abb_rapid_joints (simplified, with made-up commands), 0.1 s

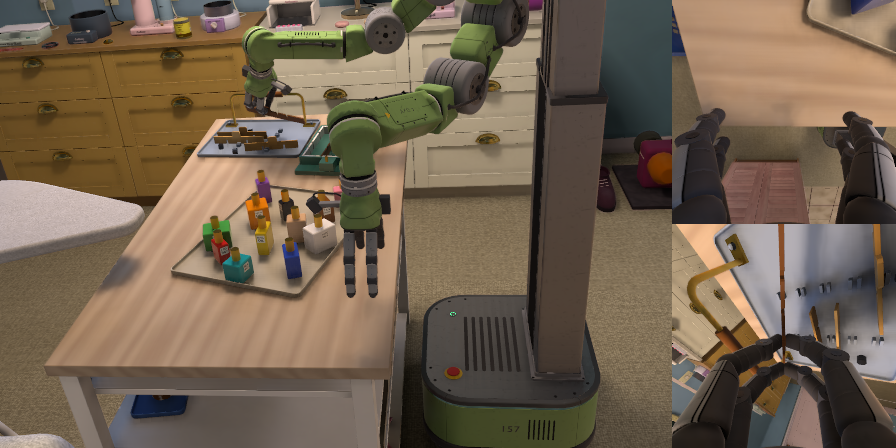R joints -7 29 11 55 -3 -101 -33, 665 -263 102, 25 -53 -81, 37 83 -42, 0, tips 18 -6 146, 18 7 146, -18 5 145, -18 -5 145. L joints 59 -20 67 55 45 -127 77, 288 537 94, 0 0 -100, 0 -100 0, 126, tips 18 74 147, 18 -74 147, -18 -74 147, -18 74 147. Torso joints 750. Base. Camera 136 1559 768, 17 -85 -49, -99 -14 -9
T_ROB_R: MoveAbsJ [-7.2,28.7,11.4,55.3,-2.5,-101.2,-32.8], v10, fine, tool0;
T_ROB_R: g_MoveTo 0.0;
T_ROB_R: Set_thumb [18.4,-6.3,145.8];
T_ROB_R: Set_index [18.4,6.7,146.4];
T_ROB_R: Set_middle [-18.4,4.7,145.0];
T_ROB_R: Set_ring [-18.4,-4.6,145.2];
T_ROB_L: MoveAbsJ [58.7,-19.9,67.0,54.7,45.2,-127.2,76.6], v10, fine, tool0;
T_ROB_L: g_MoveTo 126.1;
T_ROB_L: Set_thumb [18.4,74.0,146.6];
T_ROB_L: Set_index [18.4,-74.1,146.5];
T_ROB_L: Set_middle [-18.4,-74.1,146.5];
T_ROB_L: Set_ring [-18.4,74.1,146.5];
Set_torso [750.4];
Set_base [0.0,0.0,0.0];

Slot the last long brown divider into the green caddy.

T_ROB_R: MoveAbsJ [-9.0,25.3,14.4,57.6,2.1,-111.3,-18.7], v200, fine, tool0;
T_ROB_R: Set_thumb [18.4,18.9,130.1];
T_ROB_R: Set_index [18.4,-30.1,120.5];
T_ROB_R: Set_middle [-18.4,-27.7,121.3];
T_ROB_R: Set_ring [-18.4,27.9,121.5];
